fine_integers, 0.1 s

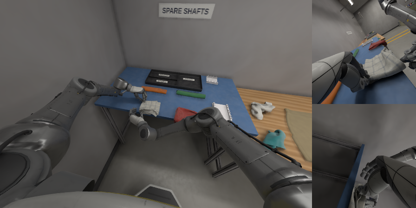R 591 254 25, 95 10 -31, -5 98 17, 27, tips 15 29 134, 25 72 135, 6 72 135, -11 73 132. L 726 247 26, 0 -36 -93, -23 91 -35, 0, tips 16 -37 133, 25 -50 134, 6 -50 135, -11 -51 131. Base. Head 12 46. Camera 136 20 634, 68 14 -72, 21 -98 0
59146,25397,2462,729,18847,1941,2698,1503,2916,13421,2526,7243,13514,629,7225,13517,-1120,7270,13150,72630,24650,2564,3456,-30296,5563,0,1645,-3732,13324,2457,-5018,13440,595,-4978,13475,-1112,-5134,13119,0,0,0,2094,8018

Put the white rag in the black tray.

60254,25330,2398,704,18872,1843,2672,1482,2896,13422,2525,7249,13512,627,7232,13515,-1117,7272,13120,72632,24655,2552,3455,-30295,5564,41,2040,-7292,11609,1768,-2952,12327,566,-3978,12847,-1111,-5151,13127,-11,-24,1,2094,8009
